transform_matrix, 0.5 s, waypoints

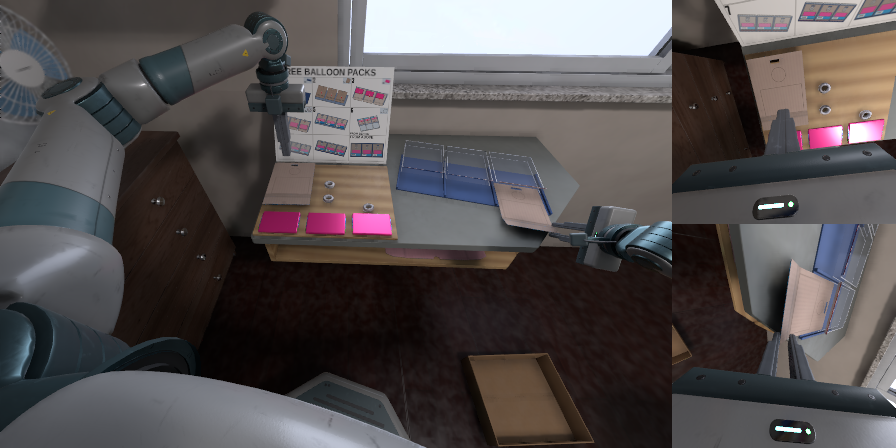R 698 -419 28, 72 3 -70, 69 4 72, 16. L 657 337 151, 0 0 -100, 26 -96 0, 0. Base. Head 18 50. Camera 129 23 544, 61 20 -77, 30 -95 0
right matrix: -0.048 0.694 0.718 0.698 0.999 0.036 0.032 -0.419 -0.004 0.719 -0.695 0.028; gripper: 0.016
left matrix: 0.964 0.264 0.001 0.657 0.264 -0.964 -0.002 0.337 0.000 0.002 -1.000 0.151; gripper: 0.000
base: 0.000 0.000 0.000
head: 0.308 0.869

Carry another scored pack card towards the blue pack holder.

right matrix: -0.048 0.695 0.718 0.658 0.999 0.037 0.031 -0.412 -0.005 0.719 -0.695 0.054
left matrix: 0.964 0.264 0.001 0.657 0.264 -0.964 -0.003 0.337 0.000 0.003 -1.000 0.151
